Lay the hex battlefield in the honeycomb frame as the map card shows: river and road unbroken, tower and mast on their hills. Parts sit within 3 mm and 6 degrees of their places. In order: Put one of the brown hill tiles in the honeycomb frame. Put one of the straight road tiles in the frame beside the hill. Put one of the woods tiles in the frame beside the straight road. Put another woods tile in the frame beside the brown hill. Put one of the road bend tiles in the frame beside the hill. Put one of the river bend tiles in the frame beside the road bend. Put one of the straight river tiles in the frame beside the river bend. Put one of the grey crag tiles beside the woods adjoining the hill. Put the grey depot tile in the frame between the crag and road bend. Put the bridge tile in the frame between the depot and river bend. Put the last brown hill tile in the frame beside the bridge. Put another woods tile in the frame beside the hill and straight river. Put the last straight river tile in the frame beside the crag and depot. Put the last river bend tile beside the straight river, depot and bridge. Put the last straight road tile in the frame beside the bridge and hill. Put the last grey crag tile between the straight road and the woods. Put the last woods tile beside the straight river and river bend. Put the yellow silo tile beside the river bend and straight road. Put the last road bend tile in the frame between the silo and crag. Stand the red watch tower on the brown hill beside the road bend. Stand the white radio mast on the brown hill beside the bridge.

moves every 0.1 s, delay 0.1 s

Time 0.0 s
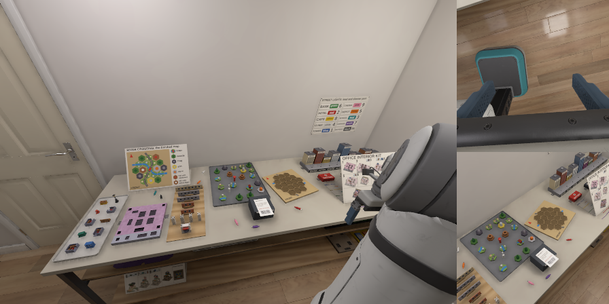C530 R618619336500600501600500499110e555524278

hold
B503500497
B511500491
B521500480
B530499468
R501501501 B538499458
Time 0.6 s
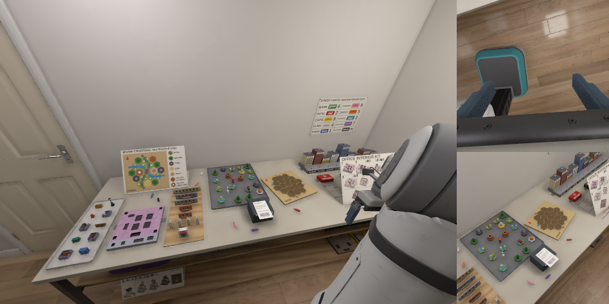C530 R618619336500600501600500499110e555524278

B545498449
B548497444
B548498443
B544497444
B539496448
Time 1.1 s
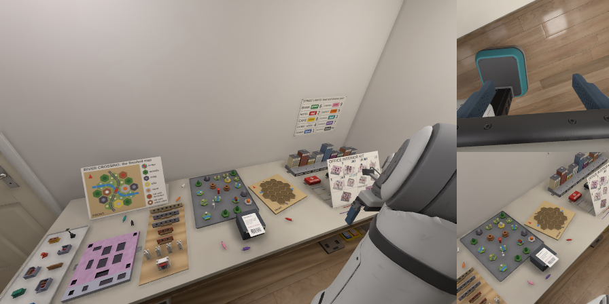C530 R618619335500600501600500499110e555524278

R501500499 B530496457
B520495472
R499499498
R499500500 B504492507
B506492523
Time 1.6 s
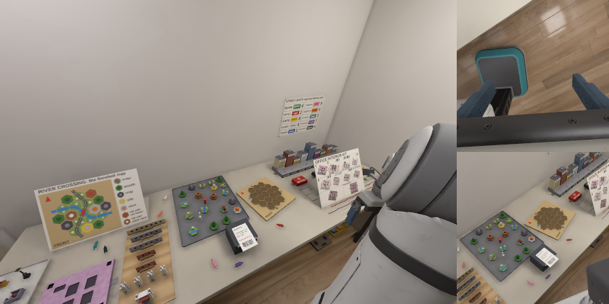C530 R618619336500600501600500499110e555524278

B511492543
B515493565
R500500501 B519493585
R499500501 B521495601
B523496614
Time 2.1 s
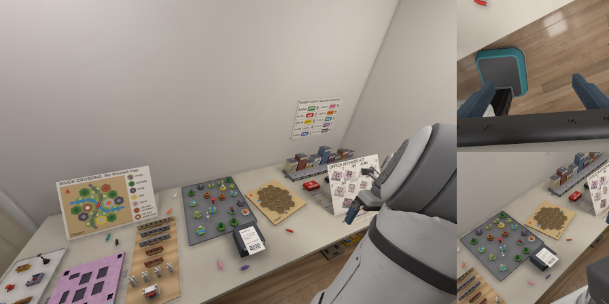C530 R618619336500600501600500499110e555524278

R499500501500499500500 B523496620
B522497616
B519498605
R500499499 B515499590
B510500567
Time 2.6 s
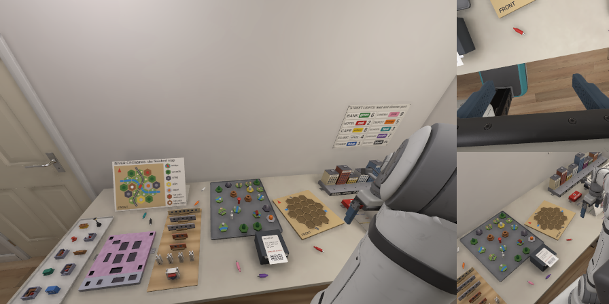C530 R618619336500600501600500500110e555524278

hold
R500500499500501500500
R501500498
R501500499
hold
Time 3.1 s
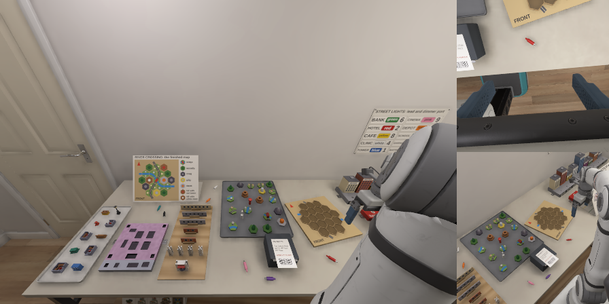C530 R618619336500600501600500499110e555524277

R501500499
hold
hold
hold
hold
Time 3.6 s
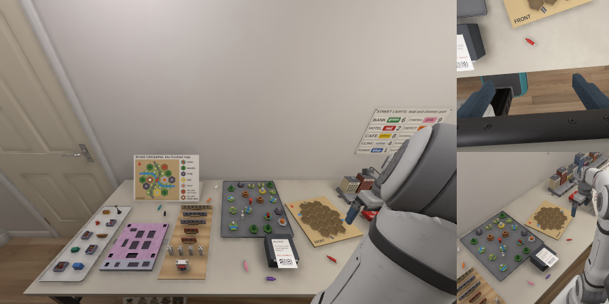C530 R618619336500600501600500499110e555524278

R491500512500500500460 B500500500
R481500525500500500460
R473500536500500500460
R469500541500500500460
R468500544500500500460
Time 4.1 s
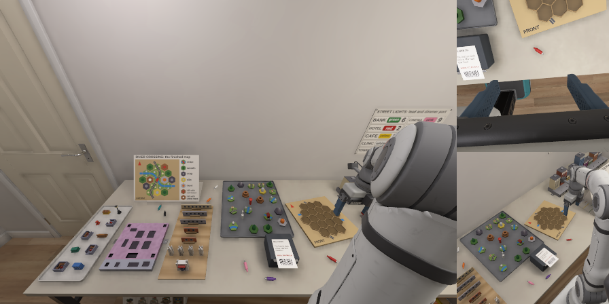C530 R608619349501600500600499499087e554524282

R467500545500500500460
R467500545501500500466
R467500544
R467501544
R467504545
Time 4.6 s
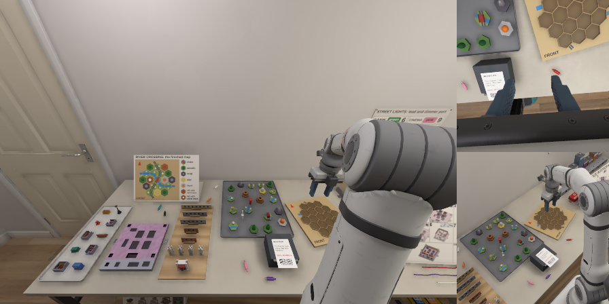C530 R590619372501600501600499499044e553527294

R467507544
R468510544
R468513543
R469517542
R470521540
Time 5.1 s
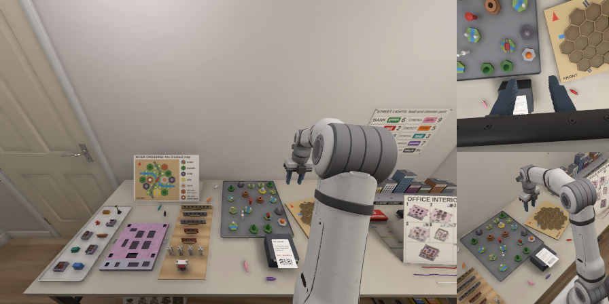C530 R573625395501600500600499499044e550534310

R471525539
R473530537
R475534535
R477538532
R479541528
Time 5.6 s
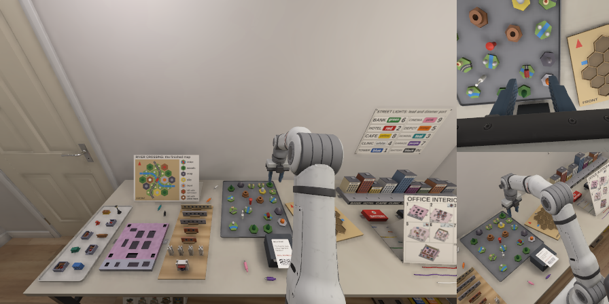C530 R559641414500600500600500499044e547547329

R481545524
R484548521
R487550519
R489550516
R491545511
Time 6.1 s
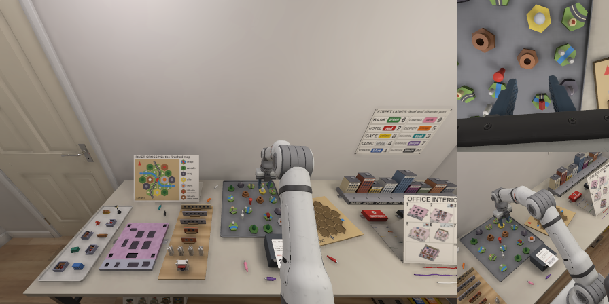C530 R550666425500600500600500499044e544564343

R494537507
R497522503
hold
hold
hold
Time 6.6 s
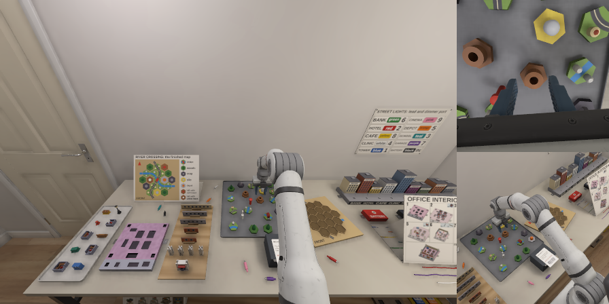C530 R549677427500600501600500499044e544570347

hold
hold
R501509496500504500500
R501517492500507500500
R501521493
R500517498
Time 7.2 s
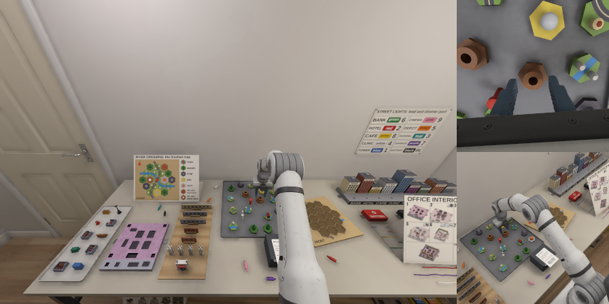C530 R549682425500600501600500493044e544571348

R500513500
R500509500
R500505499
hold
R500501500
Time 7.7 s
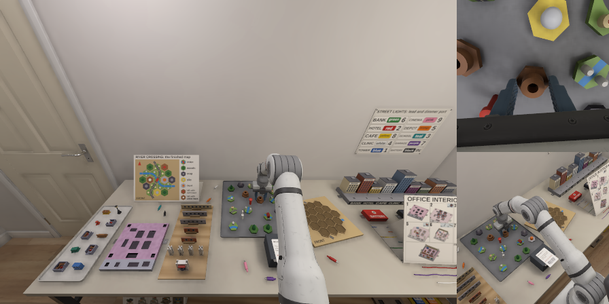C530 R549687425500600501600500493044e544573349

R500500500500500500460
R500500500500500500460
R500500500500500500460
hold
hold
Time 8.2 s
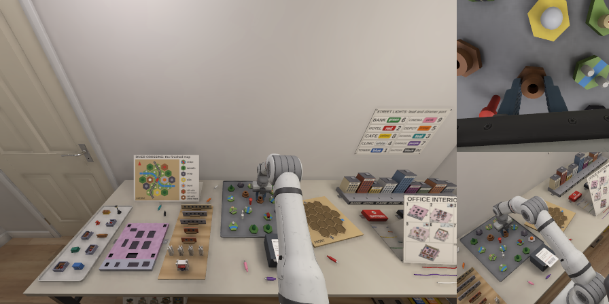C530 R549687425500600501600500493030e544574350

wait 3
R505487499
R513474499
R528471497
R542479496
R550488496499501501500
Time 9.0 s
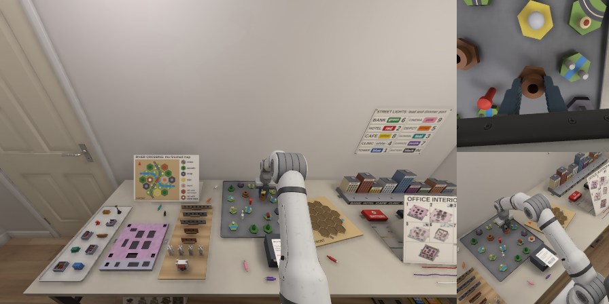C530 R557678424500600501600500493030e550568346

R553494495
R554498495500501500500
R554499495
R554499495
R554500495500501499500
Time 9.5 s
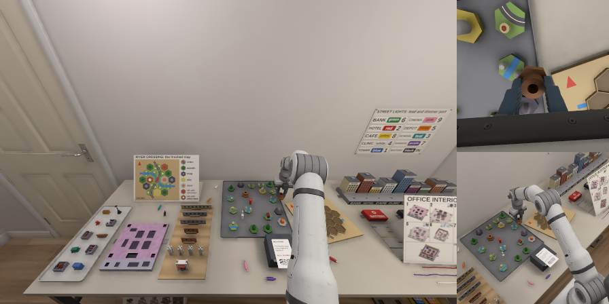C530 R585675422499600500600501492030e564571344

R554501495
R554500495
R554500495
R553501495500501500500
R553504494
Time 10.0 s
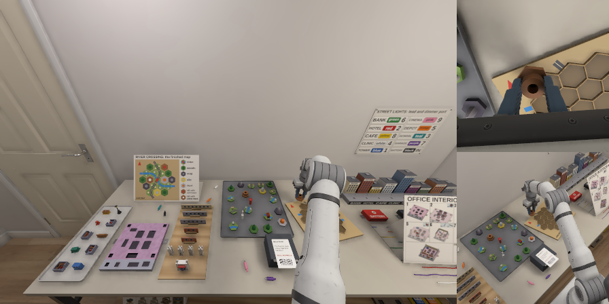C530 R614676420500600500600500491030e579580343

R552505495
R546507496
R537508496
R521506498
hold
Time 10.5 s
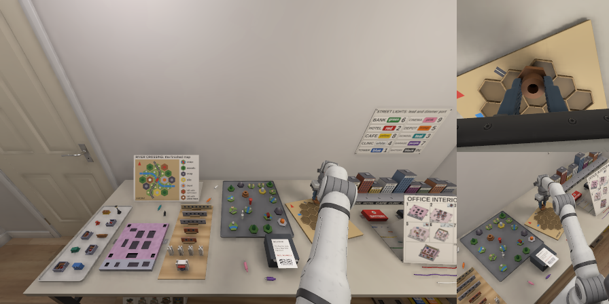C530 R637679417500600500600500490030e590594342

hold
hold
R500507498
R499514498500501500500
R499515498
